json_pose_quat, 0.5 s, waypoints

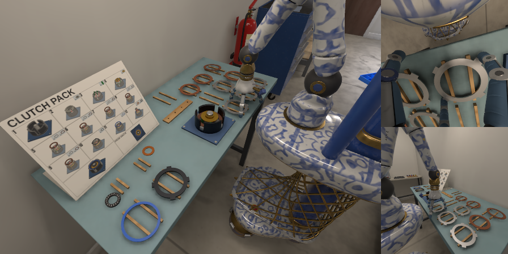R 319 6 18, -8 -7 -99, 70 70 -10, 142, tips 0 -88 143, 69 38 146, -68 38 146. Base. Camera 82 780 604, 42 -59 -69, -81 -58 0
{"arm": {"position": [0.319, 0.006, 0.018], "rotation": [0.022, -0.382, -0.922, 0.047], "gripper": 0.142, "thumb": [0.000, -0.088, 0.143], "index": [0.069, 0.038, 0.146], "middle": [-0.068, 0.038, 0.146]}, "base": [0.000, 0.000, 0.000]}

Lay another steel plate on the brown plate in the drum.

{"arm": {"position": [0.335, 0.047, 0.094], "rotation": [0.028, -0.479, -0.876, 0.042], "gripper": 0.132, "thumb": [0.000, -0.089, 0.143], "index": [0.050, 0.035, 0.150], "middle": [-0.051, 0.036, 0.150]}}
